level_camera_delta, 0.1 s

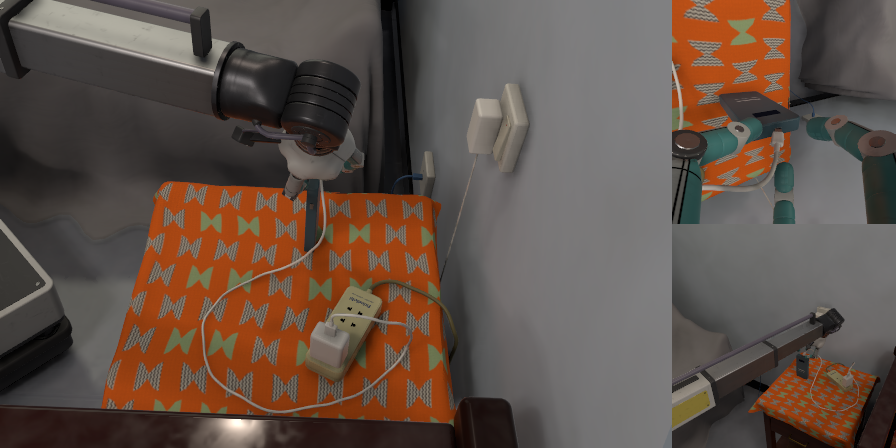R 11 655 705, -1 85 53, 52 -45 73, 44, tips 0 -30 147, 26 15 146, -26 15 146. Camera 1382, 5 74 67, 100 -6 0

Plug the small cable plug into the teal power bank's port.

R501499499501502504491t500505500i496498500m504498500
